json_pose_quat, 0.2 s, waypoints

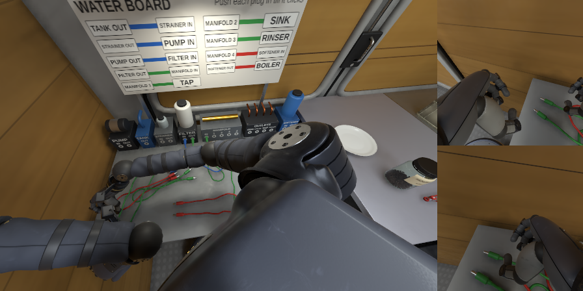R 497 137 84, -32 39 -87, 77 63 0, 14, tips 18 27 107, 17 67 108, 6 43 74, -10 40 66, -21 39 60. L 340 140 161, 50 0 -87, 0 -100 0, 14, tips 18 -26 106, 17 -67 107, 6 -44 75, -10 -40 66, -21 -39 60. Base. Head -49 54. Camera 98 -55 702, 38 -44 -81, -76 -65 0
{"right": {"position": [0.497, 0.137, 0.084], "rotation": [0.234, -0.413, -0.873, -0.111], "gripper": 0.014, "thumb": [0.018, 0.027, 0.107], "index": [0.017, 0.067, 0.108], "middle": [0.006, 0.043, 0.074], "ring": [-0.010, 0.040, 0.066], "little": [-0.021, 0.039, 0.060]}, "left": {"position": [0.340, 0.140, 0.161], "rotation": [0.002, 0.966, 0.001, 0.258], "gripper": 0.014, "thumb": [0.018, -0.026, 0.106], "index": [0.017, -0.067, 0.107], "middle": [0.006, -0.044, 0.075], "ring": [-0.010, -0.040, 0.066], "little": [-0.021, -0.039, 0.060]}, "base": [0.000, 0.000, 0.000], "head": [-0.860, 0.948]}

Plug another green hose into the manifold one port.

{"right": {"position": [0.502, 0.140, 0.069], "rotation": [0.233, -0.414, -0.873, -0.112], "thumb": [0.018, 0.026, 0.107], "middle": [0.006, 0.044, 0.074], "little": [-0.021, 0.039, 0.059]}, "left": {"position": [0.340, 0.140, 0.162], "index": [0.017, -0.067, 0.108]}}
